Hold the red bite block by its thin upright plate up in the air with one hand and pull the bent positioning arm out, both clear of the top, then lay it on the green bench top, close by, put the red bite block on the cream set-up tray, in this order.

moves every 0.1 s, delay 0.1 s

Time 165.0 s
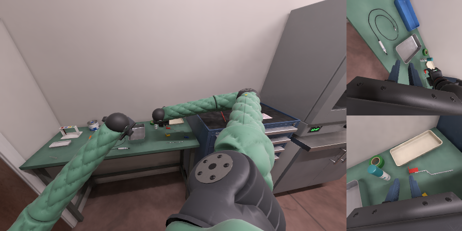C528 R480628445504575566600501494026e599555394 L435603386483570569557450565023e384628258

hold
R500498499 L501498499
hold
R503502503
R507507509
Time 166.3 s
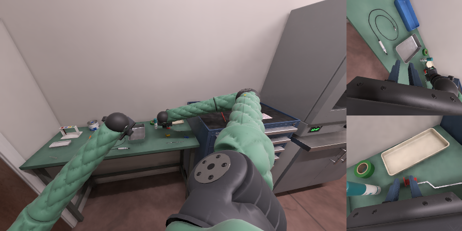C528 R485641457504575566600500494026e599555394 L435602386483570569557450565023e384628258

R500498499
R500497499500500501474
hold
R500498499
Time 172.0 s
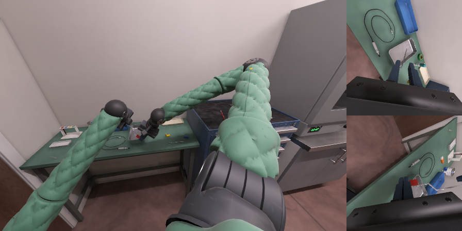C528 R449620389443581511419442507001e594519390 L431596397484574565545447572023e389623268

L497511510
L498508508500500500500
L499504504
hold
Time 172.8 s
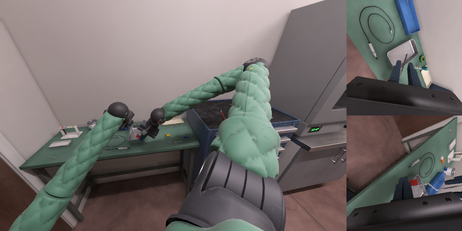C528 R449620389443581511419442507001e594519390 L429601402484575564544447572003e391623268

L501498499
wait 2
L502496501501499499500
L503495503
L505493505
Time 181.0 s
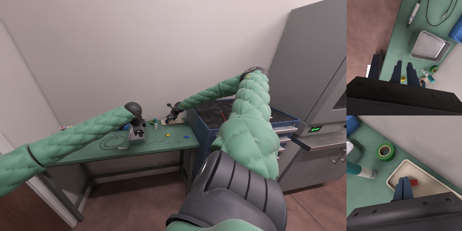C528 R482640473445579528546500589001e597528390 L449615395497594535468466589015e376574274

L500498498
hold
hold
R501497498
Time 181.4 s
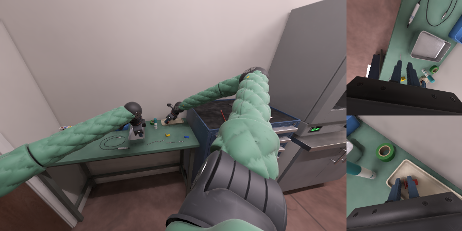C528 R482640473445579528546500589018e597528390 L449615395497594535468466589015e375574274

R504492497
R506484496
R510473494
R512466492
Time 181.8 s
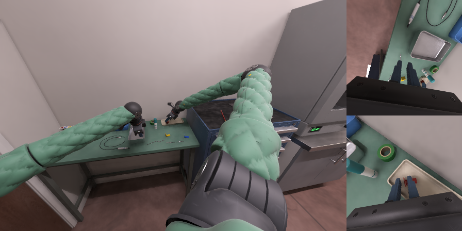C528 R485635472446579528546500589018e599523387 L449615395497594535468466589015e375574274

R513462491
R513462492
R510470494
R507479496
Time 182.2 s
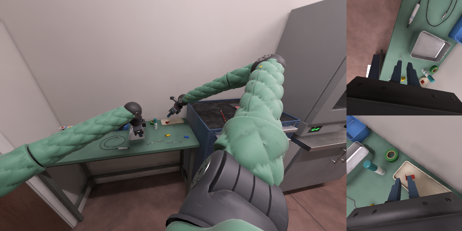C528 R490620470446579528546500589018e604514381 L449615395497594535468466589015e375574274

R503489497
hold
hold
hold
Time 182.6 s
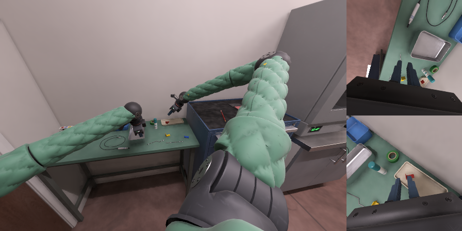C528 R490618469445579528546500589018e604513379 L449615395498594535468466589015e375574274

hold
hold
hold
hold
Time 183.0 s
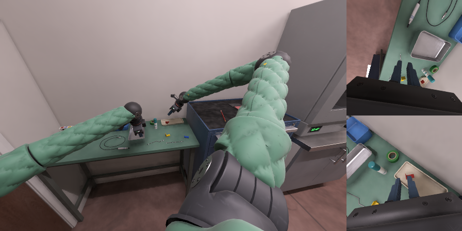C528 R491618469446579528546500589018e604513379 L449615395497594535468466589015e375574274

R500498499
hold
hold
hold
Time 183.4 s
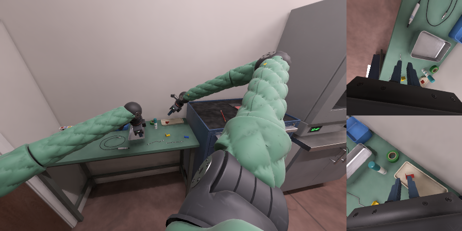C528 R490618469445579528546500589018e604513379 L449615395497594535468466589015e375574274

done
